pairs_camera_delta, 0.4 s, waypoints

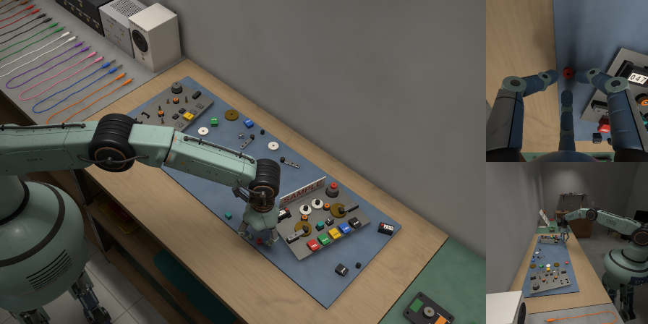R 45 198 1373, -2 63 78, 96 -20 19, 28, tips 0 -22 146, 19 11 147, -19 11 146. Base. Camera 2085, 2 -64 -77

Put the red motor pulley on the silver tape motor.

position x=+0 y=+18 z=+25 rotation rx=-0.7 ry=+0.2 rz=-0.6 thumb thumb_x=+0 thumb_y=+0 thumb_z=+0 index index_x=-1 index_y=+0 index_z=+0 middle middle_x=+0 middle_y=+0 middle_z=+0 | base forward=+0 left=+0 turn_left=+0.0
